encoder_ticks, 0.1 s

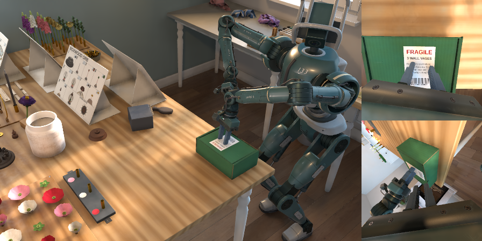R joints 120 55 -142 135 -17 -10 -137, 394 -69 145, 40 79 -47, -59 -17 -79, 14. L joints 114 16 -123 95 101 -63 76, 495 66 96, 19 5 -98, 7 -100 -4, 36. Torso joints 299. Base. Camera 1152 1205 1109, -30 -76 -57, -93 37 0
3416,2671,436,3584,1855,1932,484,14,3340,2233,645,3127,3192,1335,2914,36,299,0,0,2048

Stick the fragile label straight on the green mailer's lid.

3417,2674,435,3584,1854,1934,484,14,3347,2237,654,3128,3201,1325,2909,36,299,0,0,2048
